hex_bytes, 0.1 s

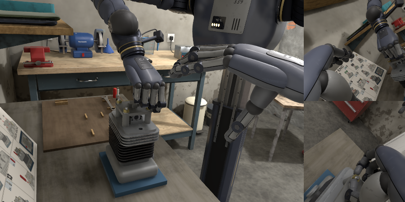R 8 234 526, 0 100 1, 61 1 -79, 1, tips 19 36 105, 18 61 107, 7 43 70, -10 40 62, -21 40 56. L 92 120 319, -51 76 39, 60 65 -47, 96, tips 15 12 123, 21 -106 124, 4 -107 125, -13 -107 121, -28 -103 103. Base. Camera 1286, 3 36 93, 100 -7 0

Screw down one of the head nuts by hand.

8017FA8008077F7917FFF80680E7F98008008008007FF7F38008008007F98017ED800800800800800800000800800800800800800800800800800800800800800800800800800
